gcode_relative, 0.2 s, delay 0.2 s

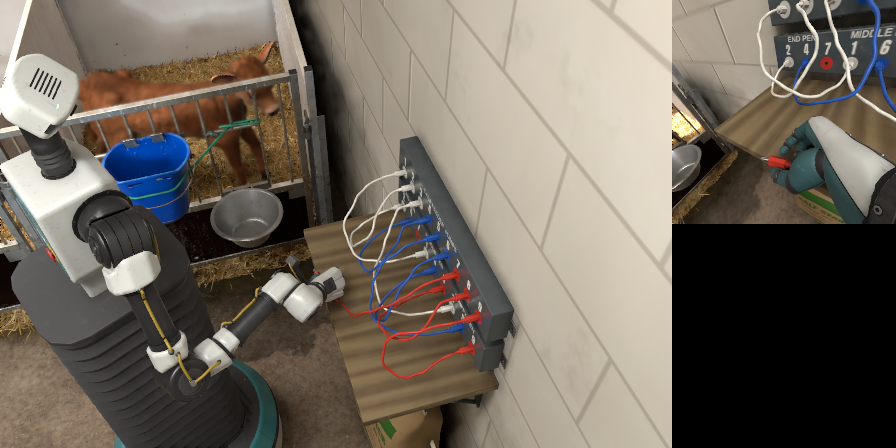R 429 -231 13, 16 67 -73, 98 -22 1, 12, tips 15 28 125, 16 65 125, 7 44 74, -10 40 66, -21 40 60. Base. Camera -142 -1088 1350, 40 54 -74, 76 -64 -5

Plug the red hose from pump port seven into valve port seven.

G91 G1 X0.0 Y0.0 Z0.0 A0.0 B0.0 C0.0 S0.8
M100 (thumb) 0.1 3.3 0.1
M100 (index) 0.1 -3.2 0.4
